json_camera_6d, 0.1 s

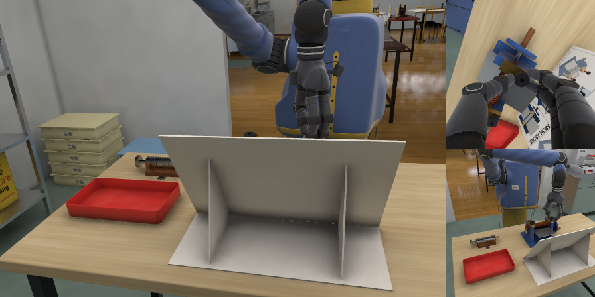R 211 -42 907, 7 93 37, 24 35 -91, 24, tips 0 -23 177, 15 23 178, -15 23 178. Camera 492, -7 -92 -38
{"arm": {"position": [0.211, -0.042, 0.907], "rotation": [0.969, -0.149, 0.197, 0.237, 0.347, -0.907], "gripper": 0.024, "thumb": [0.000, -0.023, 0.177], "index": [0.015, 0.023, 0.178], "middle": [-0.015, 0.023, 0.178]}}

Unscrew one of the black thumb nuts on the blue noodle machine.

{"arm": {"position": [0.211, -0.042, 0.906], "rotation": [0.968, -0.151, 0.200, 0.242, 0.346, -0.907], "gripper": 0.006, "thumb": [0.000, -0.011, 0.172], "index": [0.015, 0.014, 0.175], "middle": [-0.015, 0.015, 0.175]}}
